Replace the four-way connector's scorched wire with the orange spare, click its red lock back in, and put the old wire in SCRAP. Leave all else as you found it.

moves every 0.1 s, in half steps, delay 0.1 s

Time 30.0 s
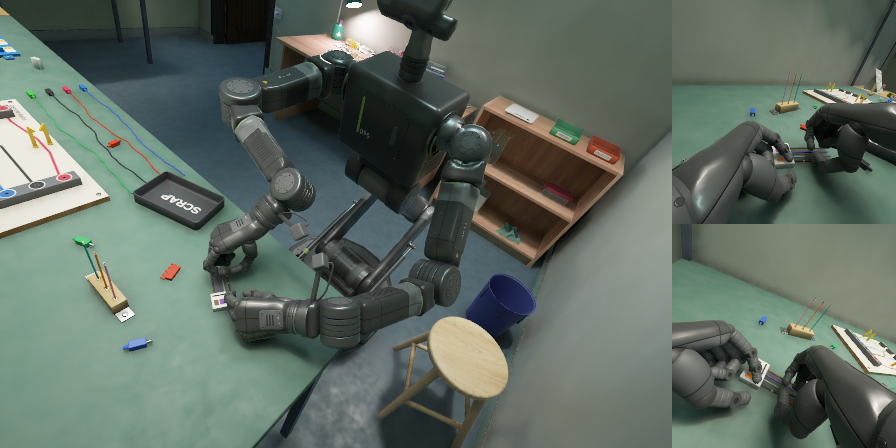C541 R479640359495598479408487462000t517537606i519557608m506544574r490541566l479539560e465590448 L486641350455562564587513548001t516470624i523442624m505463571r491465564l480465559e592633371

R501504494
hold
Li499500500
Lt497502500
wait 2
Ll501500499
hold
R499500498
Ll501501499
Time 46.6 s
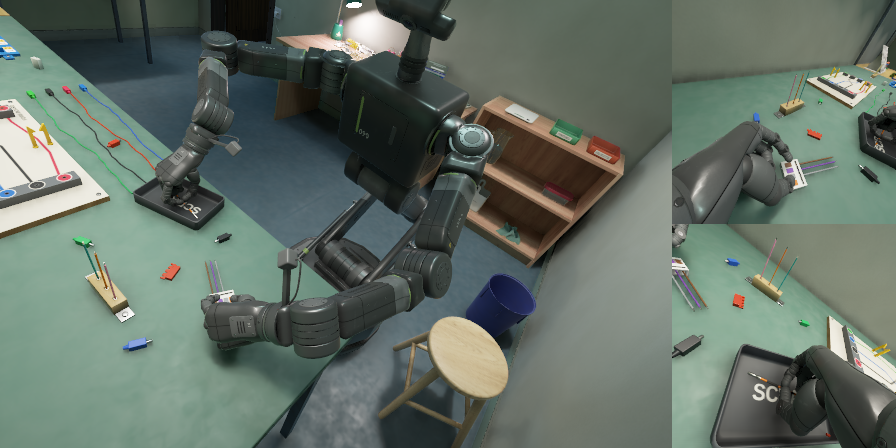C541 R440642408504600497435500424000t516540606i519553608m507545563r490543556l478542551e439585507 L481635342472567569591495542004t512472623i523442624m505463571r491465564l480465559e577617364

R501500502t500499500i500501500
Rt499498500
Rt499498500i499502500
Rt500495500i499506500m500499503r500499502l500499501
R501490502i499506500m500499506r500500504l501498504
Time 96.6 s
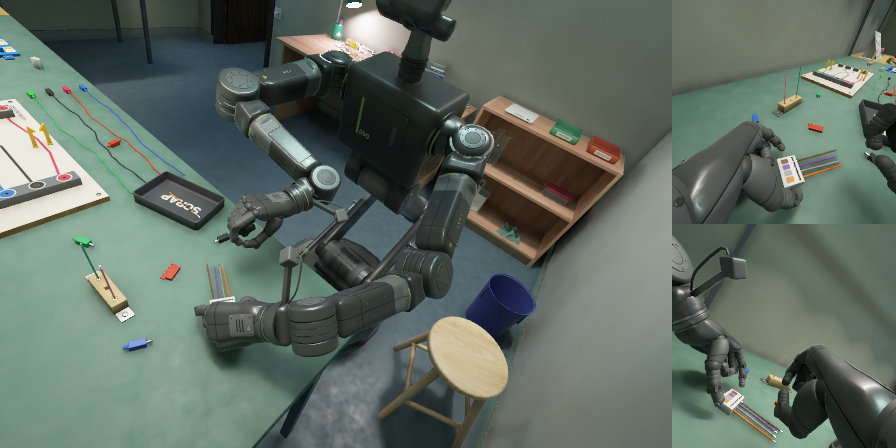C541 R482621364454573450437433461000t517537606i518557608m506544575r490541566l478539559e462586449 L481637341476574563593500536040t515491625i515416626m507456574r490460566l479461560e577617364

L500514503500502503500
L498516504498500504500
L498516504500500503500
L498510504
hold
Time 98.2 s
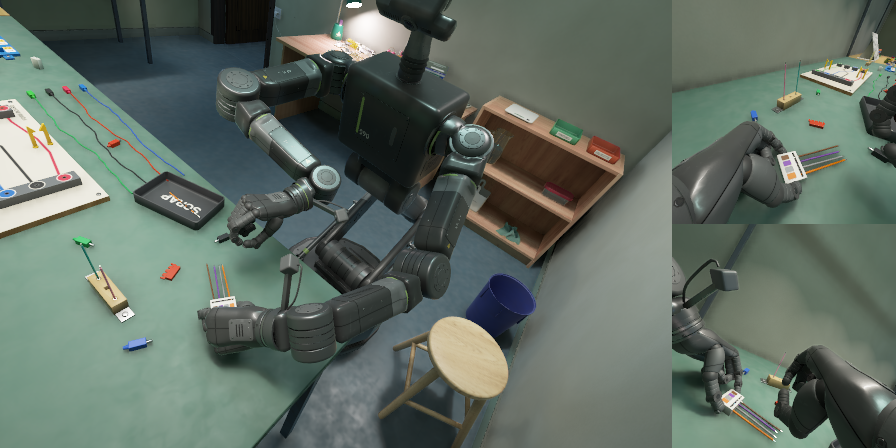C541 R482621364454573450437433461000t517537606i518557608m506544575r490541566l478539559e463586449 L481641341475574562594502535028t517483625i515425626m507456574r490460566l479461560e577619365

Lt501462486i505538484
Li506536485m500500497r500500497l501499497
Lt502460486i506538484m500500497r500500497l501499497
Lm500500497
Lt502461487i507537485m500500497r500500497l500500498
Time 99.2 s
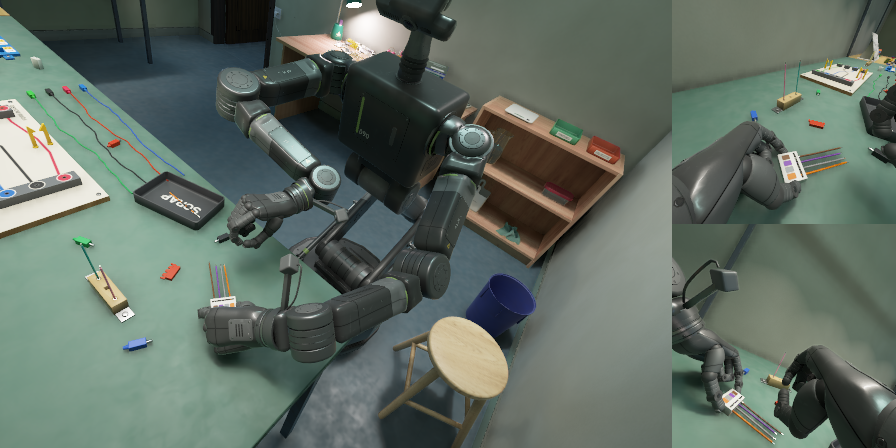C541 R482621364454573450437433461000t517537606i518557608m506544575r490541566l478539559e462586449 L481641341475574562594502535025t517482624i515428625m507456565r490459558l478460553e577619365

L501494502t501471492i504529491r500499499l500499499
L501488502t501472493i505527492r500499499
L500478503t501473493r500498499
L501470504502498496500t500481496i503520495
L502468506504496489500t500489499i501513498m500500499
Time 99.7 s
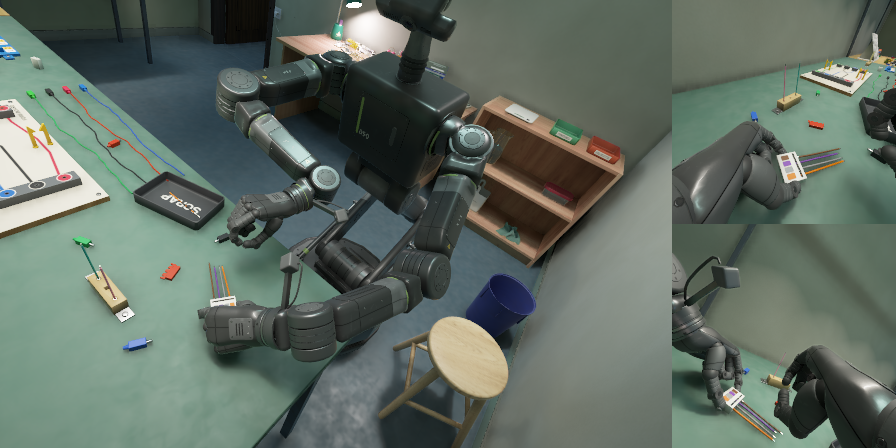C541 R482621363454573450437433461000t517537606i518557608m506544575r490541566l478539559e462586449 L481640341475574562594502535026t516482624i515428625m507455563r490458556l478458551e577619365

L502468509508492484500t500487498i501514497
L501468512511488476500t501485497
L501470514515486470500t501483497i502514497
L502468516517486466500t501482497i502516496m500500501
L502470516515486468500t501481497i502518496
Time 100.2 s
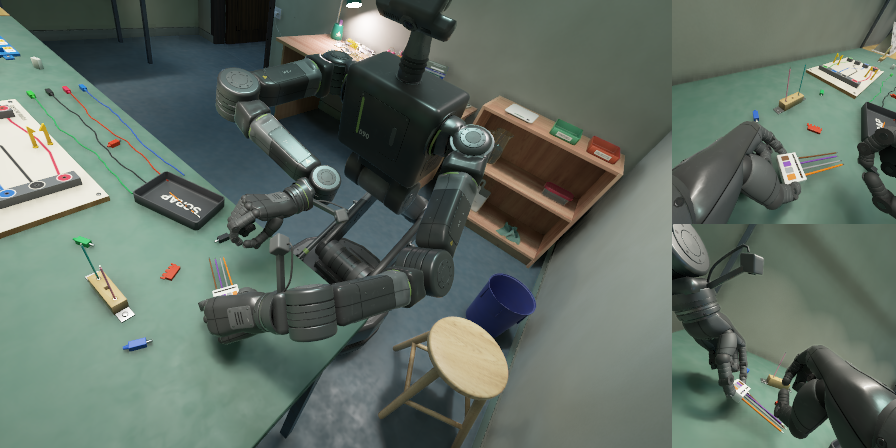C541 R482621364454573450437433461000t517537606i518557608m506544575r490541566l478539559e462586449 L482632343483572567589482542027t516483624i515428626m507455562r490457556l478458551e575612362

L503472513514486469500t501480496
L501478512510488474500
L502484509508492481500
L502490509
Lt501482497
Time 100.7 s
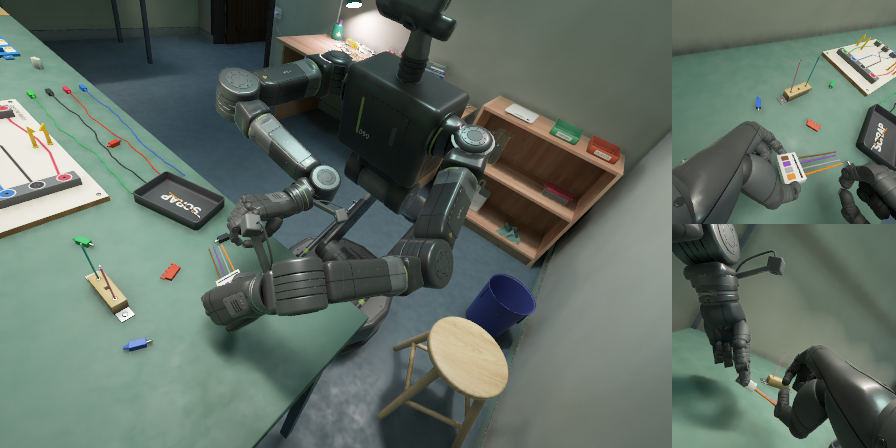C541 R482621364454573450437433461000t517537606i518557608m506544575r490541566l478539559e462586449 L482627346491568572578460547026t516483624i514428626m507455563r490457556l478458551e571606361

L502496503500500500500
L501498502
hold
hold
R500502500497500500500t500498500i500502499
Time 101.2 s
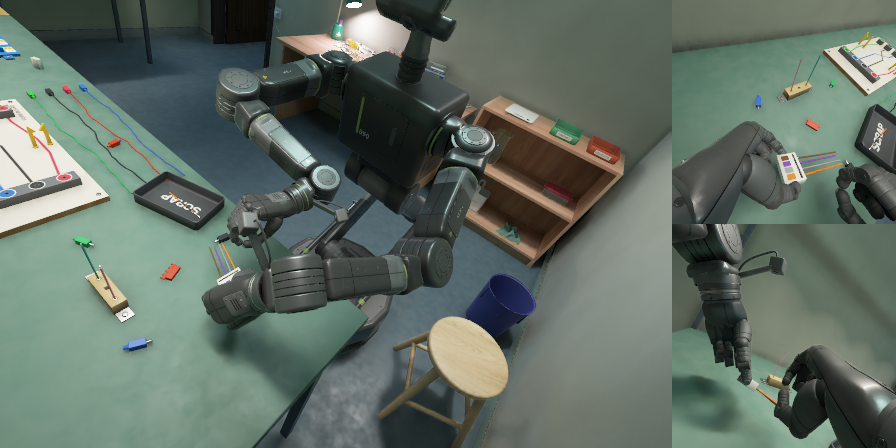C541 R482621364454573450437433461000t517537606i518557608m506544575r490541566l478539559e462586449 L483627346492568573578459547026t516483624i514428626m507455563r490457556l478458551e571606361

R498506497497502500500
R497514492495502497500i500501500
R495518491493504495500e508512494
R496522488492504493500
R494520487493504495500
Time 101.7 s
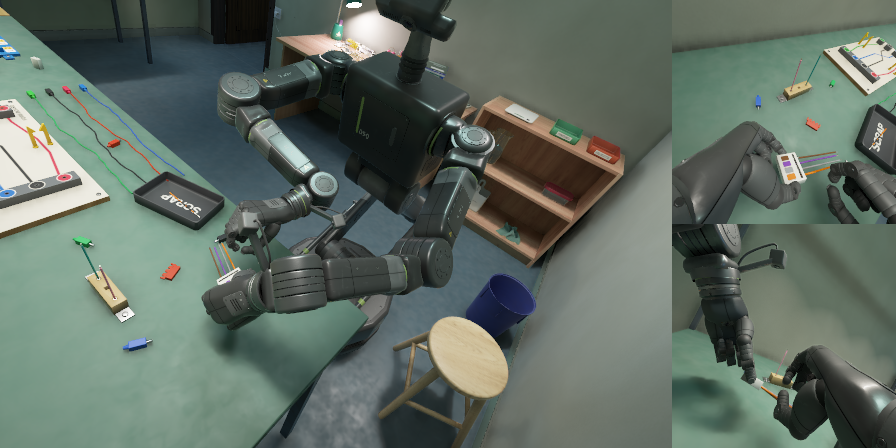C541 R482625361455572447434434465001t517535606i518559608m506544575r490541566l478539559e464588448 L483627346492568573578459547026t516483624i514428626m507455563r490457556l478458551e571606361

R493518488495502497500
R493514491
R492514493
R492510493
R493506495
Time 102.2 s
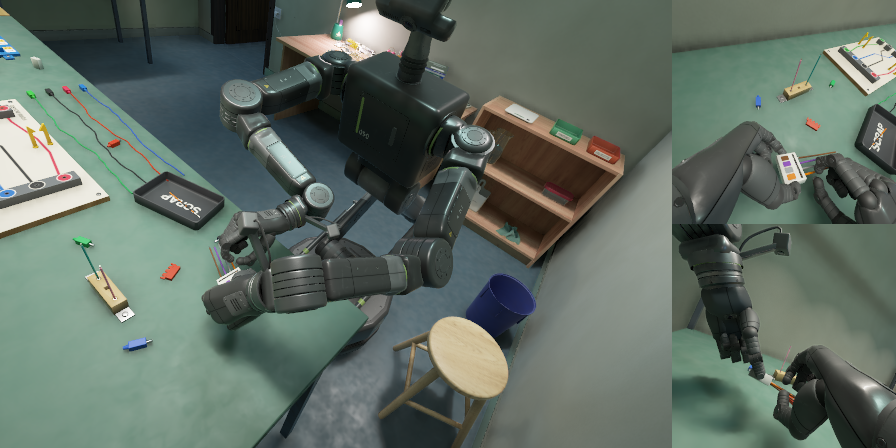C541 R480629358456572446433434467001t517535606i518559608m506544575r490541566l478539559e465591448 L483627346492568573578459547026t516483624i514428626m507455563r490457556l478458551e571606361

R496504498
R497502500
hold
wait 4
Rt500503500i500497500
Rt500505500i500495500 L500496503
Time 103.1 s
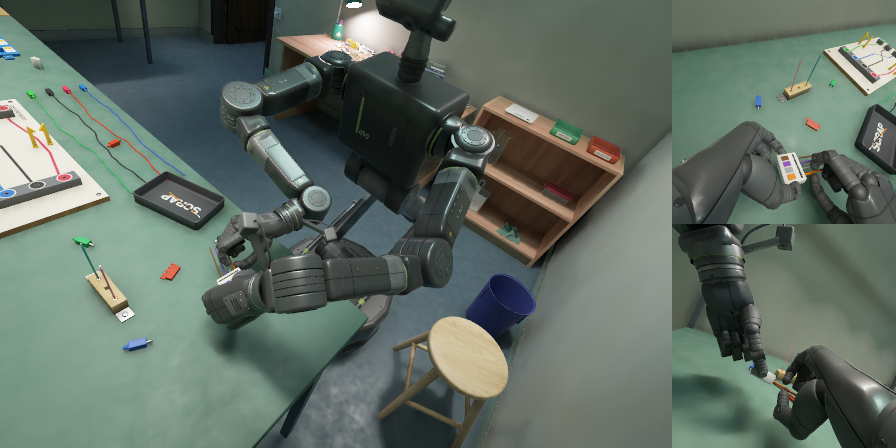C541 R479630357456572446433434467001t517535606i518559608m506544575r490541566l478539559e465592448 L483627346492568573578459547026t516483624i514428626m507455563r490457556l478458551e571606361

Ri500495500
Ri501495499
Rt500498500i500499499
Rt501506496i501493496m500500498r500500499l501501499
Rt503514491i503487491m500500497r500500497l501501498
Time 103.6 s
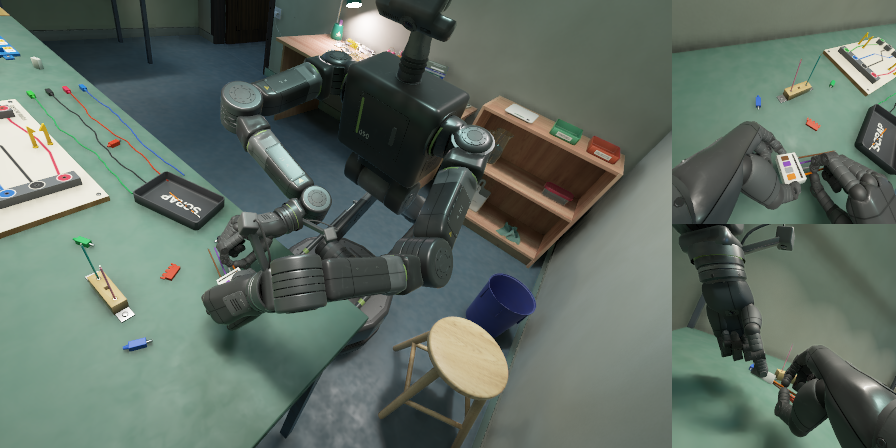C541 R479630357456572446433434467000t517538606i519554608m506544574r490541566l478539559e465592448 L482627346492568573578459547026t516483624i514428626m507455563r490457556l478458551e571606361

Rt503519487i504483487m500500497l501500497
Ri504484488m500500497r500500497l500500497
Rt503518488i504483488m500500497r500500497
Rm500500497r500500497l501501498
Rm500500497r500500497l501501498
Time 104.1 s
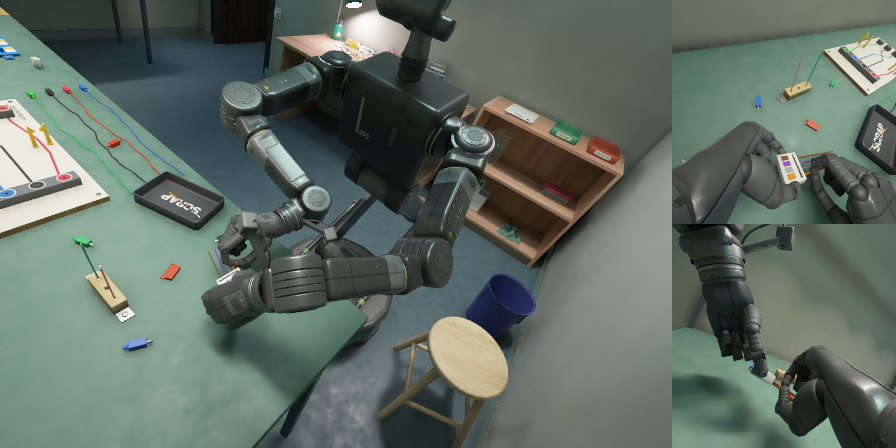C541 R479630357456572446433434467000t518541605i519552607m507544569r490541561l479540555e465592448 L482627346492568573578459547026t516483624i514428626m507455563r490457556l478458551e571606361

hold
Rm500500497r500501497l500500498
hold
Rm500500497l500500498
Rm500501498r499501498l500501499
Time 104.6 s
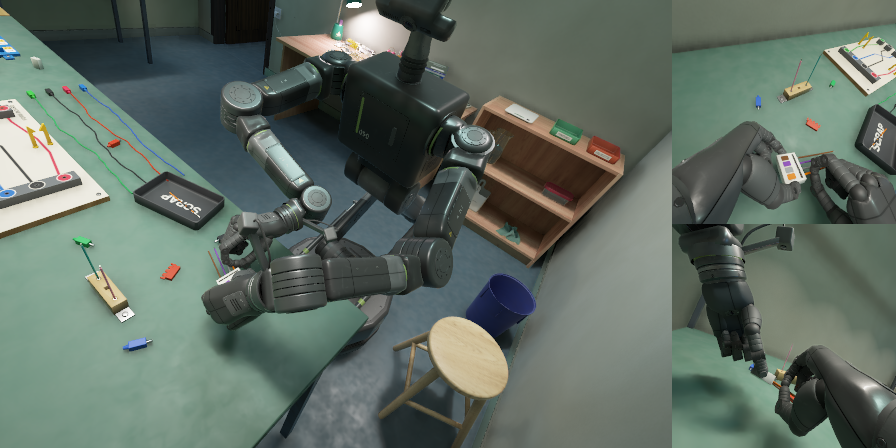C541 R479630357456572446433434467000t518541605i519552607m507544565r491541558l479540552e465592448 L482627346492568573578459547026t516483624i514428626m507455563r490457556l478458551e571606361

R500496503
R500494503
hold
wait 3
R503496500
R504494499
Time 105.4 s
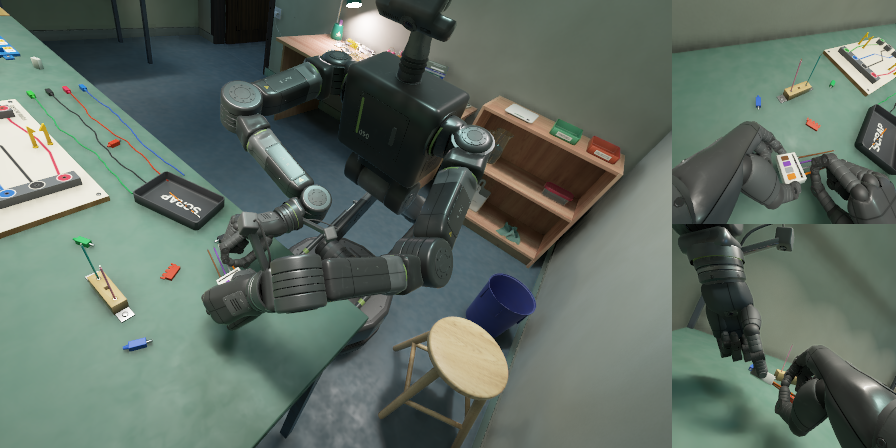C541 R479630357456572446433434467000t518540605i519551607m507545563r490542556l479541551e465592448 L482627346492568573578459547026t516483624i514428626m507455563r490457556l478458551e571606361

R506492498
R506492495
R508492494 Lt501479496i503520495
R509492495 Lt502476494i504524493
Lt504472494i505527492
